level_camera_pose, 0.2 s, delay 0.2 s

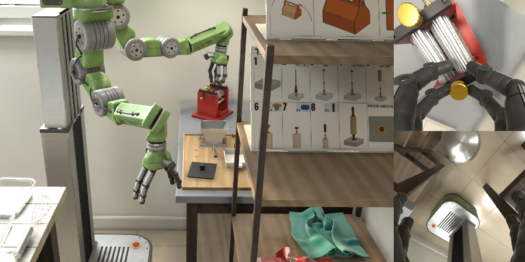R -115 782 1309, 0 100 0, -76 0 -65, 126, tips 18 -74 147, 18 74 147, -18 74 147, -18 -74 147. L 108 700 2245, -12 99 -7, -45 1 89, 16, tips 18 16 146, 18 -16 147, -18 -18 147, -18 18 147. Base. Camera 869, 1 40 92, 100 -2 0
R471696577500600500424500435126t500500500i500500500m500500500r500500500 L527675811488599493455501589016t500500500i500500500m500500500r500500500 B500500500

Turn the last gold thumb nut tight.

L527675815487599505545501589015m500512496r500488496
